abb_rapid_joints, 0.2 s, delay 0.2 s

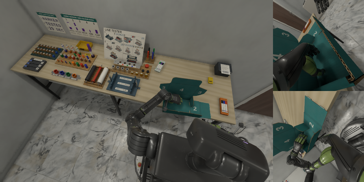R joints -28 35 16 122 97 -65 87, 317 -191 899, 18 97 17, 40 9 -91, 96, tips 15 -12 123, 21 106 124, 4 106 125, -13 107 121, -28 105 102. L joints 28 19 -37 102 50 -73 -47, 458 26 818, 27 -1 -96, -10 99 -4, 65, tips 13 -6 123, 20 -85 125, 4 -86 125, -13 -87 122, -28 -89 109. Torso joints 413. Base. Camera -34 202 1783, 47 15 -87, 27 -96 -2
T_ROB_R: MoveAbsJ [-28.0,35.1,15.8,122.2,97.2,-64.5,87.2], vmax, fine, tool0;
T_ROB_R: g_MoveTo 96.0;
T_ROB_R: Set_thumb [15.0,-12.2,123.0];
T_ROB_R: Set_index [21.0,105.8,124.1];
T_ROB_R: Set_middle [4.4,105.9,125.1];
T_ROB_R: Set_ring [-12.6,106.7,121.4];
T_ROB_R: Set_little [-27.6,104.8,101.9];
T_ROB_L: MoveAbsJ [28.2,19.2,-36.9,101.8,49.7,-73.1,-46.6], vmax, fine, tool0;
T_ROB_L: g_MoveTo 64.9;
T_ROB_L: Set_thumb [13.1,-5.6,123.4];
T_ROB_L: Set_index [20.3,-85.4,125.4];
T_ROB_L: Set_middle [4.1,-85.6,125.2];
T_ROB_L: Set_ring [-12.5,-87.1,121.7];
T_ROB_L: Set_little [-27.8,-88.8,109.0];
Set_torso [413.3];
Set_base [0.0,0.0,0.0];

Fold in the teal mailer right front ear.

T_ROB_R: MoveAbsJ [-16.3,36.1,8.6,114.8,97.2,-65.9,83.2], vmax, fine, tool0;
T_ROB_R: Set_thumb [14.8,-11.9,122.3];
T_ROB_R: Set_index [20.9,105.1,124.4];
T_ROB_R: Set_ring [-12.6,106.5,121.9];
T_ROB_R: Set_little [-27.6,104.8,102.0];
T_ROB_L: MoveAbsJ [27.3,19.3,-36.9,99.8,50.7,-71.5,-48.7], vmax, fine, tool0;
T_ROB_L: g_MoveTo 62.8;
T_ROB_L: Set_thumb [15.3,-8.0,124.1];
T_ROB_L: Set_index [20.6,-85.1,125.8];
T_ROB_L: Set_middle [4.1,-85.9,125.2];
T_ROB_L: Set_ring [-12.6,-87.2,121.7];
Set_base [0.1,0.0,0.0];
